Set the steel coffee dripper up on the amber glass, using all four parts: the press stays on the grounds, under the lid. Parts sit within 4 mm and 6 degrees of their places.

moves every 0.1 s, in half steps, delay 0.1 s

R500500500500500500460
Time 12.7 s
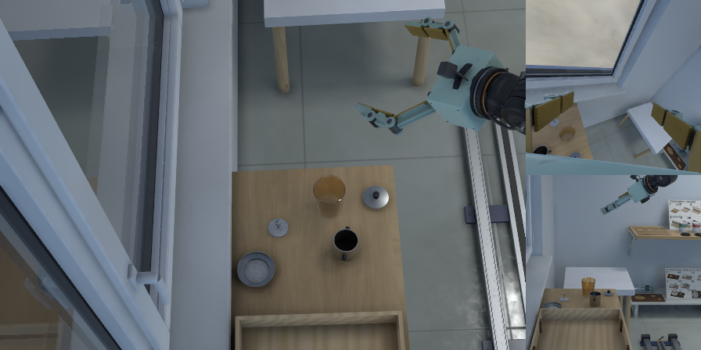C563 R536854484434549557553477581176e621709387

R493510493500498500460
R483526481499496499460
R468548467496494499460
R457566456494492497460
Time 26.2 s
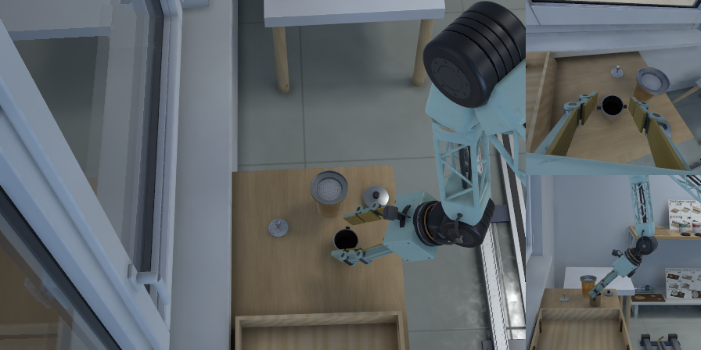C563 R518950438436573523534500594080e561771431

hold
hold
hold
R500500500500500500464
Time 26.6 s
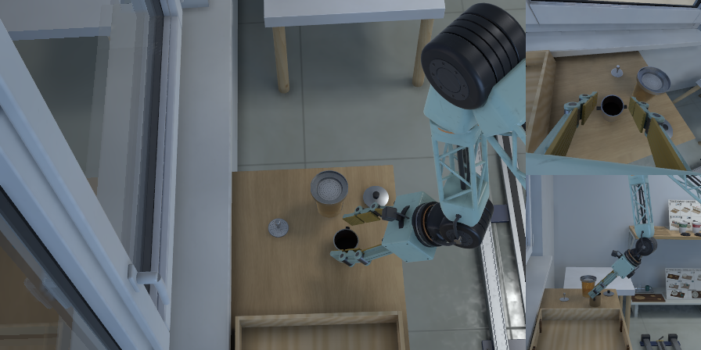C563 R518950438436573523534500594080e561772431

hold
hold
hold
hold
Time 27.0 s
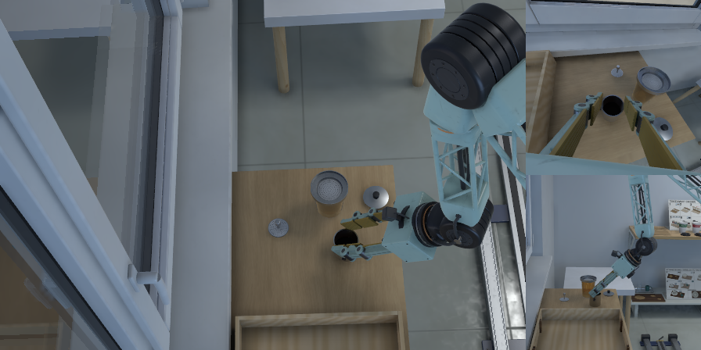C563 R518950438436573523534500594054e561772431

hold
R500488500
R500468500
R500442503
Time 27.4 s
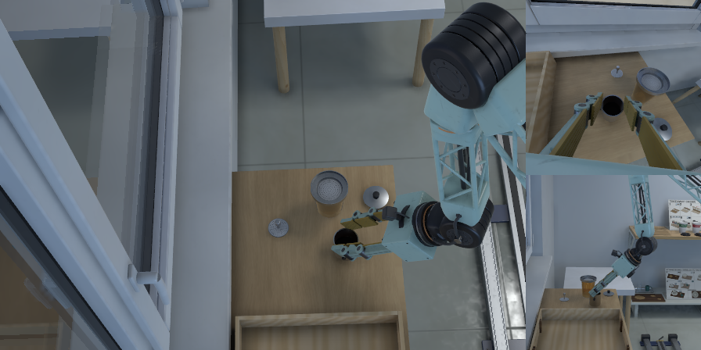C563 R518947438436573523534500594053e562769430

R497422509
R495410517
R492406528
R487412546
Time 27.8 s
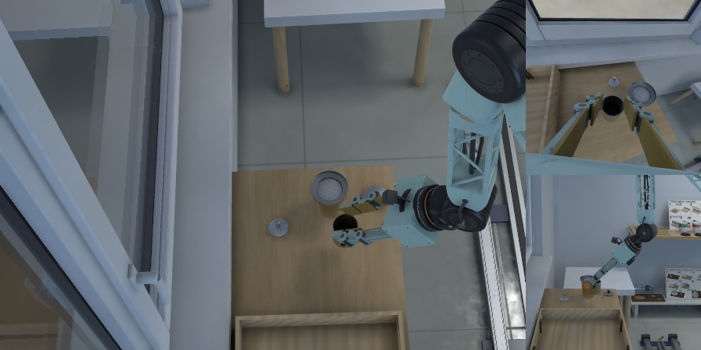C563 R516928443436573523534500594053e573750420

R483424564
R479446577
R475476587
R476506580
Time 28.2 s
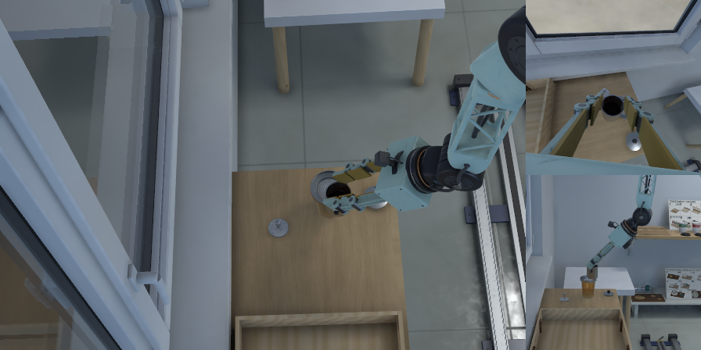C563 R512919459436574522533501594053e583741418

R482524563
R488526538
R495520520
R499512504
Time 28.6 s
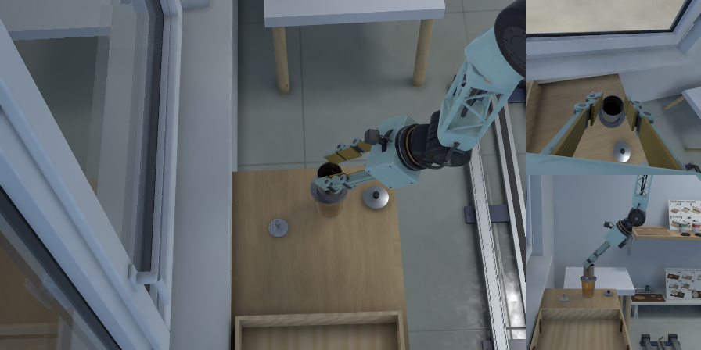C563 R510923467436573522533501594053e582747425

R500504500
hold
hold
R500502500
R500506500
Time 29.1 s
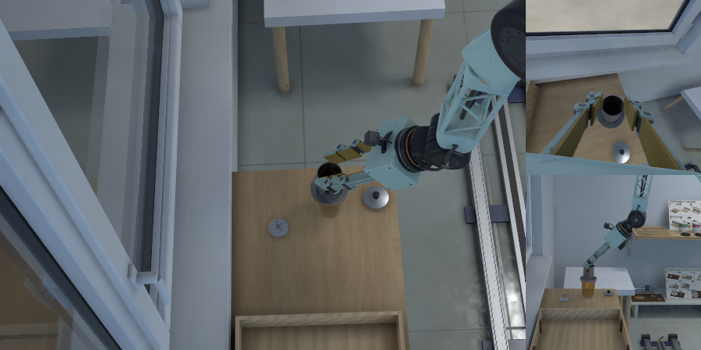C563 R510924467436573523534500594053e582747425

R499510499
R499512499
R500512500
R501512501
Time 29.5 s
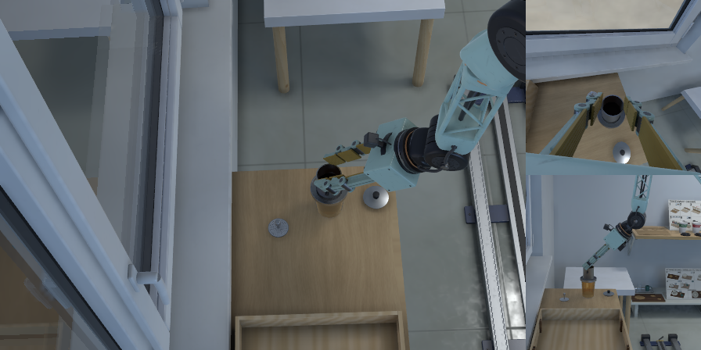C563 R509926466436573523534500594053e580749426

R500512500
R501510499
R501510499
R500508500
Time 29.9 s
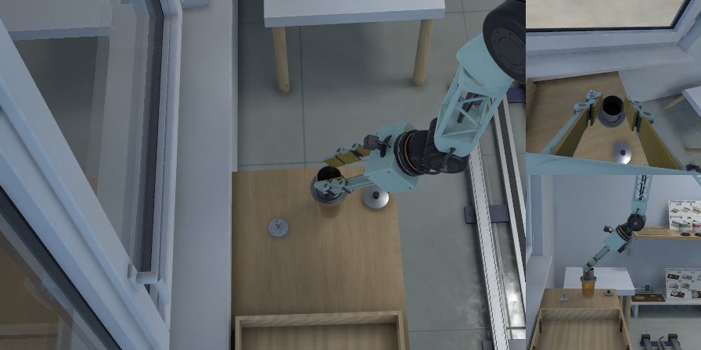C563 R510928466436573523534500594053e579751427

hold
R500500500
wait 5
R500500500500500500520
hold
